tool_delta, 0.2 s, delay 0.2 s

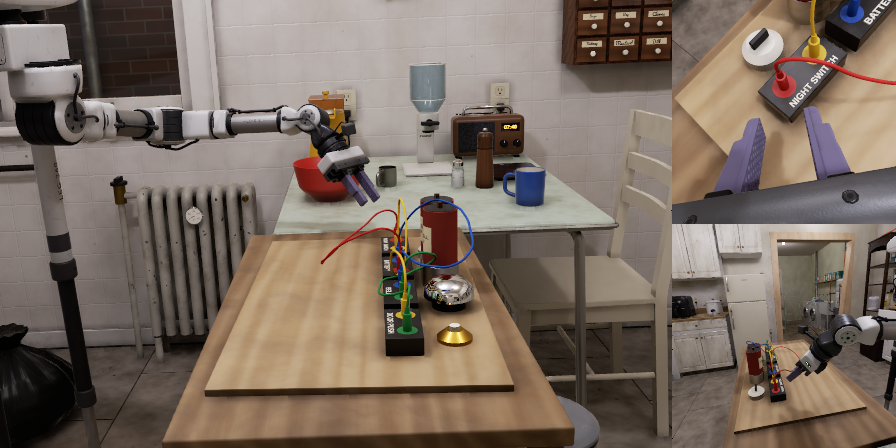R 54 369 1554, 52 73 -45, -65 0 -76, 34. Camera 496, -1 26 96, 100 4 0

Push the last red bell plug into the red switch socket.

R521500453500476500500
